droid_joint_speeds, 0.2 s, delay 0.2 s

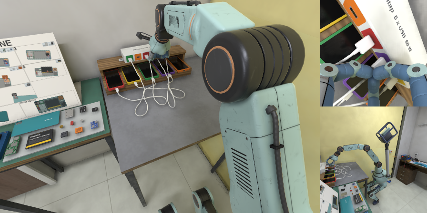R joints 5 20 66 3 45 56, 717 -53 126, 58 -3 -82, 38 -88 30, 2, tips 0 -10 132, 6 3 130, -8 5 132. Torso joints 23. Base. Head -22 47. Camera 97 180 466, 63 -26 -73, -38 -92 0

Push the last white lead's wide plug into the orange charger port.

[0.00, 0.00, 0.00, 0.00, 0.00, 0.00, 0.88, 0.000, 0.000, 0.000, 0.000, 0.000, 0.000, 0.000, 0.000, 0.000, 0.000, 0.000, 0.000, 0.00, 0.00, 0.00]
